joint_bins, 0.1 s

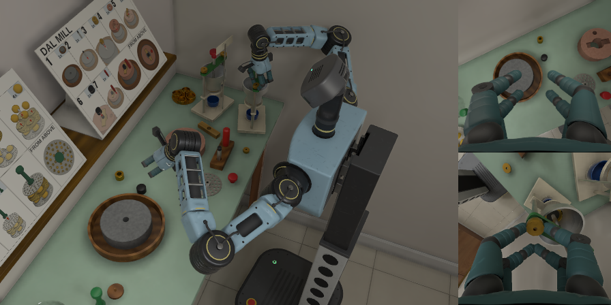R joints 121 66 -104 115 -75 107 -103, 398 -302 257, -7 -14 -99, 87 -50 1, 20, tips 19 -17 130, 19 19 131, -19 4 126, -19 -5 126. L joints 112 81 -88 128 -94 81 -59, 466 282 300, 55 -7 -83, -27 -96 -10, 39, tips 18 27 131, 19 -28 131, -19 -27 131, -19 27 131. Torso joints 732. Base. Camera -149 1011 1386, 31 -61 -73, -87 -49 4

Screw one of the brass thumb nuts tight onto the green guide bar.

128 128 128 126 132 128 160 10 128 128 128 128 127 127 128 128 128 128 129 127 128 128 128 128 128 128 128 90 128 128 128 128 128 128 128 128 128 128 128 128 128 128 128 128
